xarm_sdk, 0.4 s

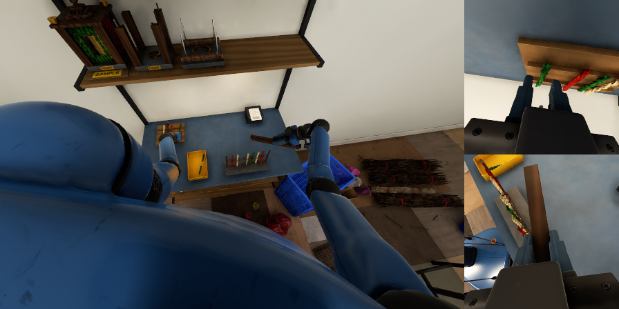R 626 7 220, -13 69 -71, 98 18 0, 24. L 532 637 52, 63 33 -71, -47 88 0, 26. Base. Camera 91 27 919, 45 20 -87, 41 -91 0
right.set_servo_cartesian([625.8, 6.8, 220.2, -179.8, -44.9, 100.3])
right.set_gripper_position(220)
left.set_servo_cartesian([532.0, 637.1, 51.8, -179.7, 45.0, -152.0])
left.set_gripper_position(238)
base.move(0.0, 0.0, 0.0)

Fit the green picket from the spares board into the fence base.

right.set_servo_cartesian([625.6, 6.7, 220.3, -179.8, -44.9, 100.3])
right.set_gripper_position(3)
left.set_servo_cartesian([529.6, 639.6, 31.2, -179.7, 45.0, -153.0])
base.move(-0.1, -0.1, 0.0)
